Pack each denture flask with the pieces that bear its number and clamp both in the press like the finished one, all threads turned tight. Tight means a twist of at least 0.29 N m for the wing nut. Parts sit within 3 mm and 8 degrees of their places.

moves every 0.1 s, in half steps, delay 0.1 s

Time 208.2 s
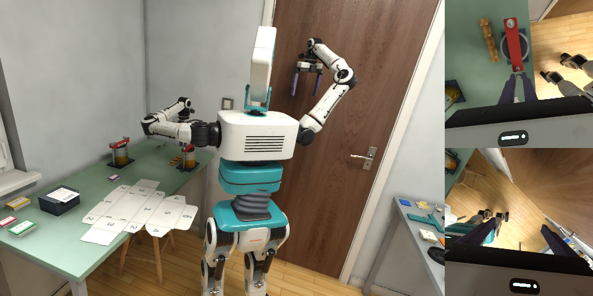C523 R619558603500600500597500524128e641526541 L452651609501600500593499464019e421601542

L506508519500500502500
L506508516
L503508510
L500508504
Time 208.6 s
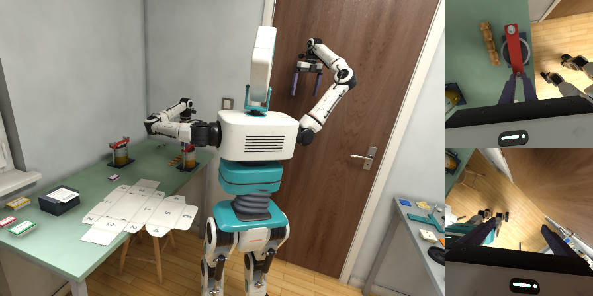C523 R619558603500600500597500524128e641526541 L453653612500600500593500464019e424601545

L500510500
L500514500
L500516500
L500516500
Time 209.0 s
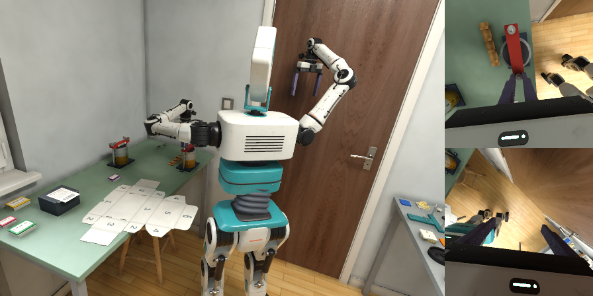C523 R619558603500600500597500524128e641526541 L453657612500600500593500464019e424603545

L500516500
L500514500
L500508500
hold
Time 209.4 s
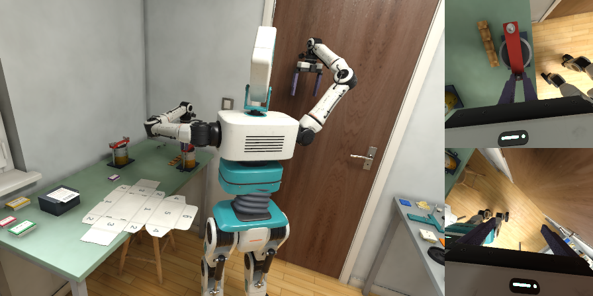C523 R619558603500600500597500524128e641526541 L453659612500600500593500464019e424604544

hold
R482502482e510504495 L500500500500500500510
R460504464e515506488 L500498500500500500509
R449504451e514506484 L500480500
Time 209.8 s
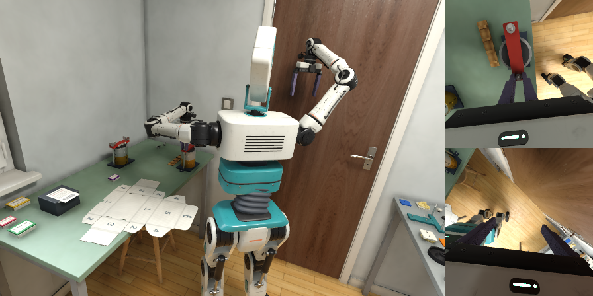C523 R615559600500600500597500524128e643527539 L453659612500600500593500464019e424604544

R442504446e513506487 L498458500500502500500
R440504444e511506493 L482444500500506500500
R440504444e510506499 L460440498500510500500
R440506444e504504498 L435450497500512500500
